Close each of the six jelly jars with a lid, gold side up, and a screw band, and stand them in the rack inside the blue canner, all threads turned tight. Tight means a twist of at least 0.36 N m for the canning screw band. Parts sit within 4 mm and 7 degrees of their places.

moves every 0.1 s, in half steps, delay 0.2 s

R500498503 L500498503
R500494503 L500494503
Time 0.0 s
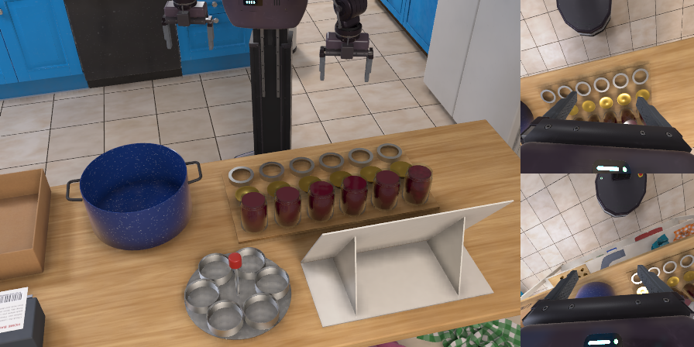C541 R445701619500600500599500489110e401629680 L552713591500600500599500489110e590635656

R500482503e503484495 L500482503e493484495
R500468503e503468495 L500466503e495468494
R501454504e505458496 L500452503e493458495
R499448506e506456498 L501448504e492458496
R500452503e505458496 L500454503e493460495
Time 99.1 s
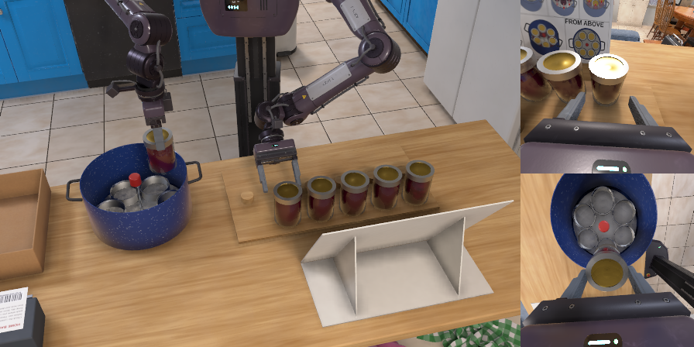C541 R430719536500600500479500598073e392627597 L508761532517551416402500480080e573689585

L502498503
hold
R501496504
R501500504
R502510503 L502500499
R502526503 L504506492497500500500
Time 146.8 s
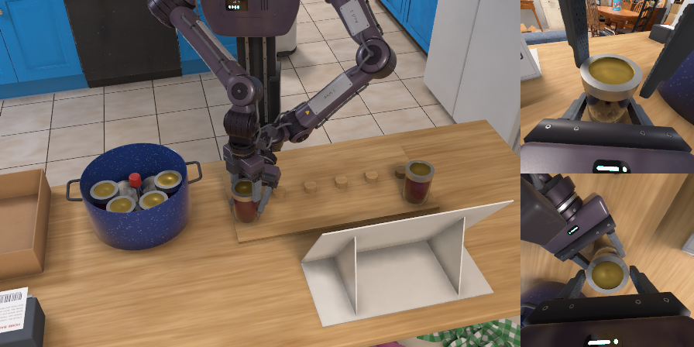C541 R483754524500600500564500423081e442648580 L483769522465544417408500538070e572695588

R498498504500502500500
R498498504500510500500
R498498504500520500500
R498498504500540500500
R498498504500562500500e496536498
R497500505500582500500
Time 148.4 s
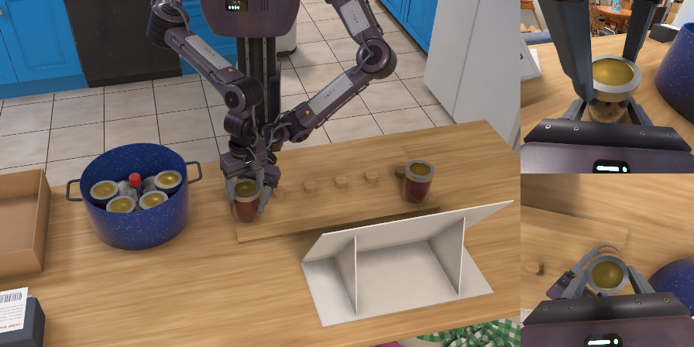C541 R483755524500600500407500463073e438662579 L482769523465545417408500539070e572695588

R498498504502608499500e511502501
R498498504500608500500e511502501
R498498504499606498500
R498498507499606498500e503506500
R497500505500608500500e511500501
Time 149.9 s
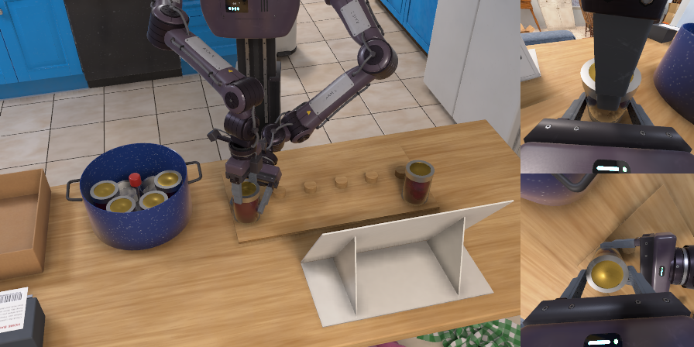C541 R483755524500600500544500590073e438663579 L482769522464545418408500540070e573695588

L500496503498496501500
R498500504500504500500
R498500504500512500500
R498498504500522500500e511498501
R497498505502526499500
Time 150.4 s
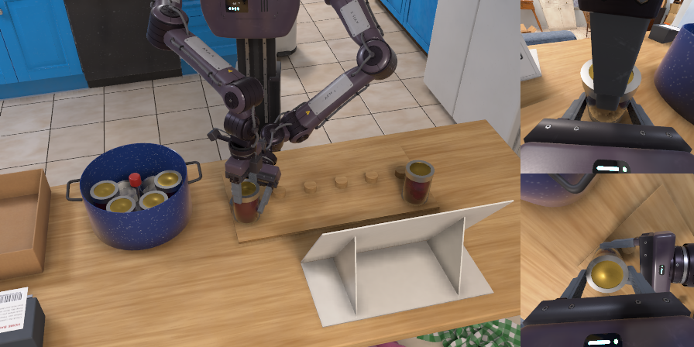C541 R483755524500600500545500589073e438663579 L482769522465544417408500539070e572695588

R498498504500524500500
R498498504500518500500
hold
hold
R498498504500506497490 L501498502500496500520
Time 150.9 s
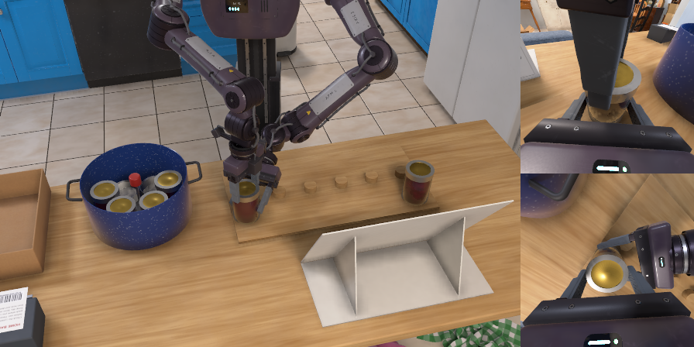C541 R483755524499600500559501581073e438663579 L482769523464544418408500540070e573695588

hold
R498498504500506500500
hold
hold
hold
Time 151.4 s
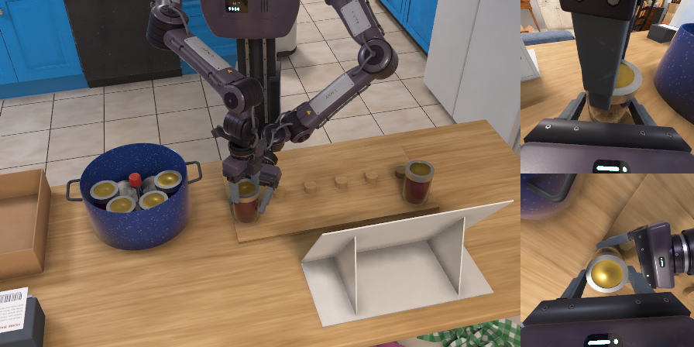C541 R483755524500600500561500579073e438663579 L482769522464545418408500540077e573695588

R498496504500498500500 L498498504
R498488504500490500500 L503494513
R498476504500478500500 L509488524
R495452504500460500500e503456500 L516476543
R494432505500440500500e499436498 L525468557500500500490
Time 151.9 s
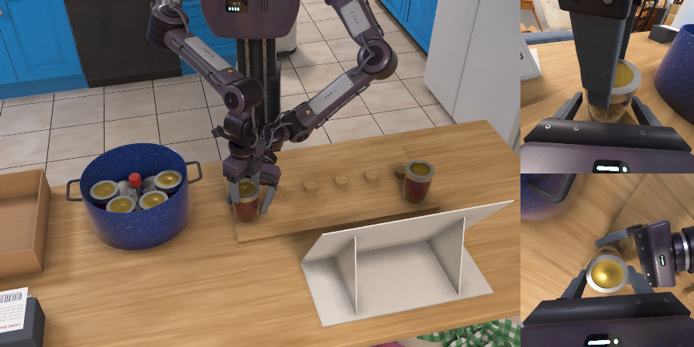C541 R483755524500600500560500580072e438663579 L483768523465545417408500539090e573695588

R494408505497418500500e495426504 L539470556500498500500
R492396506498402501500 L556478545502494499500
R479392506500394500500 L579488532504488499500
R462400510500390500500 L600496520504484499500
R432416518500392500500 L609500516504482499500e558472538
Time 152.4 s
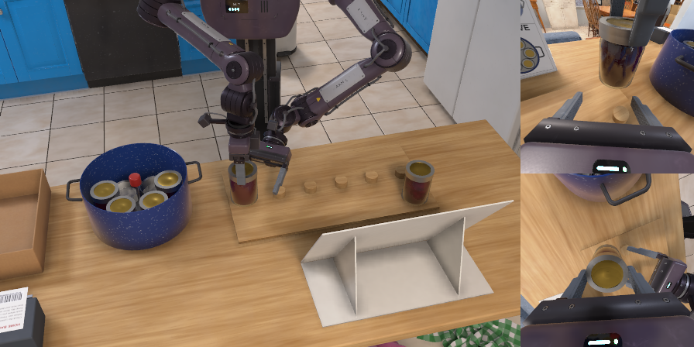C541 R482736524500600500499500600072e435646579 L492762536467545417407500537083e583691592

R406434526500398500500 L610500517504482499500
R384460533500412500500 L610498517504482499500e562476558
R373482537500428500500 L612498519504482499500e559478565
R372494538500438500500 L615498519503482498500e552470559
R373496537500442500500 L616498518502482499500e545462554
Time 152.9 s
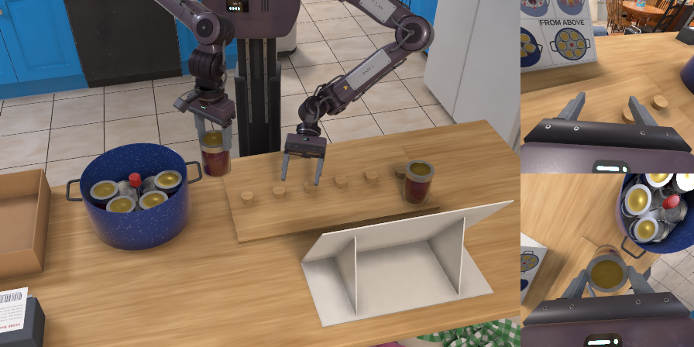C541 R462716529500600500417500556072e417626587 L522762540481550415402498521080e600684604

R376498537500442500500e412502547 L615498516502482499500
R376496537500442500500e412518547 L615498516502480499500
R373498537500442500500 L613498517502480499500
R373498537500444500500e431514552 L613496517500482500500
R386498534500448500500e443516547 L615496519499482498500
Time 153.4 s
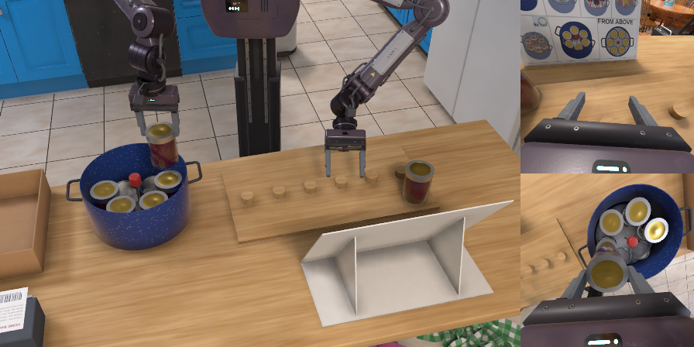C541 R428716538500600500400500502072e391623601 L554762545496552415400499504080e613675621

R403498529500454500500e459510542 L615498519499480498500
R431500522500466500500 L605498516497482500500
R456504515498478501500 L592498514497486500500
R478508507e490516503 L571498510499488498500
R492506503501496502500e495518494 L547498508499492498500
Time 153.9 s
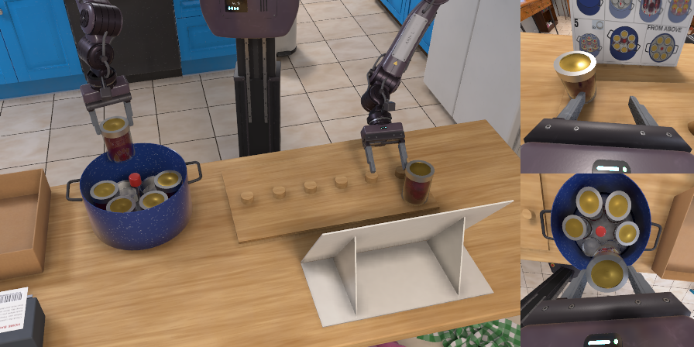C541 R399717546501600500409501459072e376626615 L585761549511551415401500487080e618666635

L527498505
R500498503 L514498504500498500500
L505498503
hold
hold
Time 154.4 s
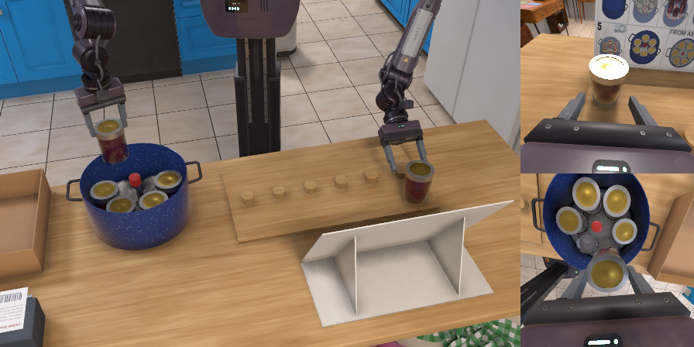C541 R396719547500600500411500454072e374629615 L597761550517551416402500480080e619663639

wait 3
R501496502
hold
R501496502
hold
hold
